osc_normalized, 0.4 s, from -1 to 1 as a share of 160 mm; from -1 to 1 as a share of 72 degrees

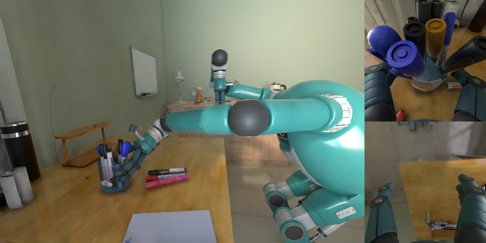R 437 37 183, -1 0 -100, 0 100 0, 126, tips 0 -75 146, 12 74 147, -12 74 147. L 761 411 57, 58 64 -50, 74 -68 -1, 87, tips 0 55 145, 12 -49 147, -12 -49 147. Camera 444 833 303, 22 -95 -21, -98 -21 -5

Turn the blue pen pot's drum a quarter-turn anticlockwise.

[0.000, 0.000, 0.000, 0.000, 0.000, 0.000, -1.00, 0.000, 0.000, 0.000, 0.000, 0.000, 0.000, 0.000, 0.000, 0.000, 0.003, -0.006, 0.007, -0.003, -0.004, 0.198, -0.14, 0.000, 0.000, 0.000, 0.000, 0.000, 0.000, 0.000, 0.000, 0.000]
